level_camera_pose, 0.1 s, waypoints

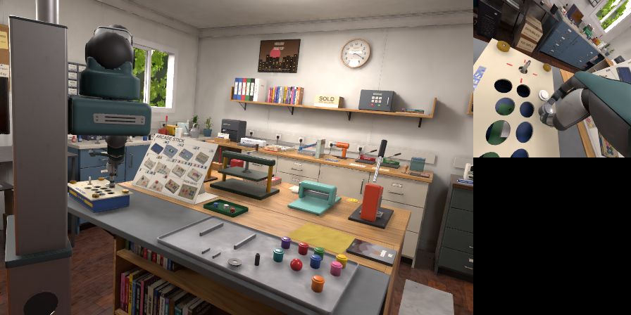R -498 371 1293, 0 100 0, -31 0 95, 10, tips 15 29 124, 16 64 125, 7 45 64. Base. Camera 452, 1 16 99, 100 -9 0
R376593573500600500469500595010t500500500i500500500m500500500 B500500500

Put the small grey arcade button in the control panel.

R376594573500600500469500595000t504532487i504469485
